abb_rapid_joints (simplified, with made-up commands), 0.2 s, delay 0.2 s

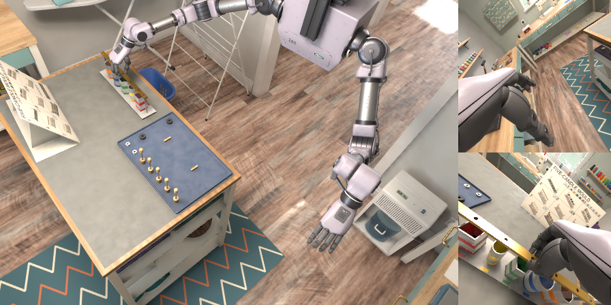R joints 4 61 68 72 -46 -16, 448 -704 133, 2 1 -100, 99 -14 2, 12, tips 15 33 124, 22 60 125, 5 59 125, -12 43 56, -28 40 51. L joints 32 28 98 28 -92 4, 592 425 292, 0 0 -100, -100 0 0, 96, tips 15 12 123, 26 -105 124, 5 -106 125, -16 -106 122, -40 -102 103. Torso joints 784. Base. Camera 1159 385 1292, -49 -30 -82, -62 78 9
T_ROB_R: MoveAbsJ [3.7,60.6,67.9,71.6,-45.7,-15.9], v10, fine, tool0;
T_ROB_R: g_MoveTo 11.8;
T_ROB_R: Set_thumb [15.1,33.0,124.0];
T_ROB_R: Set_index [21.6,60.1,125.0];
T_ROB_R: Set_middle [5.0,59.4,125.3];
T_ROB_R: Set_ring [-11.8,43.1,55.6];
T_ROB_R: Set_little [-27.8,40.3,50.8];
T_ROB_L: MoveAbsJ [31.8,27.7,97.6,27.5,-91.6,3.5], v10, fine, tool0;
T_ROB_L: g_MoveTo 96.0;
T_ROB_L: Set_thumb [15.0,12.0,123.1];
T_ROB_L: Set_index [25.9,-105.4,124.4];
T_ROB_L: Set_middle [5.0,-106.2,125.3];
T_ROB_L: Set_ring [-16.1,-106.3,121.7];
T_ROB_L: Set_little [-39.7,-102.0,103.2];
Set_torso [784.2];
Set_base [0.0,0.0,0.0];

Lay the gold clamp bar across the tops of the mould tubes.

T_ROB_R: MoveAbsJ [6.4,57.3,63.8,70.4,-45.6,-19.7], v100, fine, tool0;
T_ROB_R: g_MoveTo 0.0;
T_ROB_R: Set_thumb [18.1,64.0,110.0];
T_ROB_R: Set_index [20.7,44.7,118.0];
T_ROB_R: Set_middle [5.0,41.0,115.5];
T_ROB_R: Set_ring [-11.7,43.1,55.5];
T_ROB_R: Set_little [-27.6,40.4,50.9];
Set_base [-0.1,0.1,0.0];
